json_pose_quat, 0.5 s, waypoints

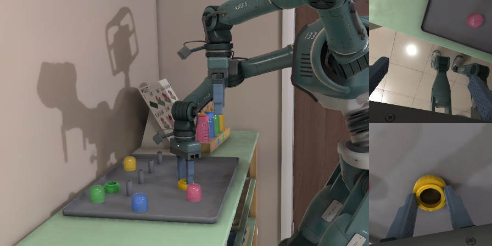R 485 41 35, 1 0 -100, 60 -80 0, 38. L 366 273 293, 0 0 -100, 0 -100 0, 110. Base. Camera 309 1414 468, 12 -97 -19, -99 -12 -3
{"right": {"position": [0.485, 0.041, 0.035], "rotation": [0.000, 0.948, 0.319, 0.004], "gripper": 0.038}, "left": {"position": [0.366, 0.273, 0.293], "rotation": [0.000, -1.000, -0.001, 0.000], "gripper": 0.110}, "base": [0.000, 0.000, 0.000]}

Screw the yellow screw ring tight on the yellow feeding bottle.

{"right": {"position": [0.480, 0.000, 0.075], "rotation": [0.002, 0.950, 0.313, 0.005], "gripper": 0.030}, "left": {"position": [0.367, 0.273, 0.293]}, "base": [0.000, -0.001, -0.001]}
